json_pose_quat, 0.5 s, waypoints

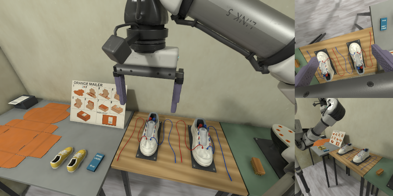R 487 80 482, 0 0 -100, 0 100 0, 110. Base. Head 14 33. Camera 258 22 648, 81 21 -54, 24 -97 0
{"arm": {"position": [0.487, 0.080, 0.482], "rotation": [0.001, 0.000, -1.000, 0.000], "gripper": 0.110}, "base": [0.000, 0.000, 0.000], "head": [0.247, 0.573]}

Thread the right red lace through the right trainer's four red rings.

{"arm": {"position": [0.486, 0.080, 0.483], "rotation": [0.000, 0.000, -1.000, 0.000]}, "base": [0.035, -0.008, 0.054]}
